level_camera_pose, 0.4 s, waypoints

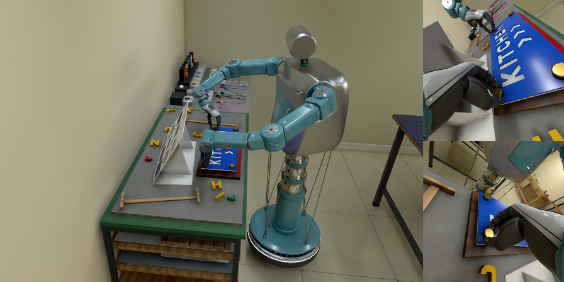R 33 922 1760, 0 100 0, 81 0 -59, 20, tips 17 29 124, 23 66 126, 7 63 125. L -8 923 1372, -1 100 1, 24 1 -97, 20, tips 16 -29 124, 24 -65 125, 6 -63 125. Base. Camera 1820, 1 50 86, 100 -2 0
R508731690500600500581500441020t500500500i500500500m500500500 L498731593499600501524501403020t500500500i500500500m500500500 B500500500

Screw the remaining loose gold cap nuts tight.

R508730690500600500586500450029t500494500i500506500m500507500 L499730593500600500534500406029t500505499i500493500m500493500
